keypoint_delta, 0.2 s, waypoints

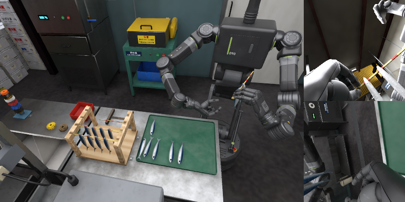R 318 692 689, 93 -20 30, 33 79 -52, 16, tips 16 25 124, 16 69 125, 6 44 69, -10 41 60, -21 40 55. L 357 544 607, -69 17 70, 4 98 -20, 0, tips 15 -40 124, 22 -54 125, 4 -52 125, -13 -50 121, -27 -51 109. Base. Camera 876, -4 68 73, 100 7 0

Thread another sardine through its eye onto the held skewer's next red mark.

R446493512522545470504557465t499500500i499500500m500500502r500500505l500500502 L500500500499500501499500501t501478490i499510496m501508495r501503499l500500500 B500500500
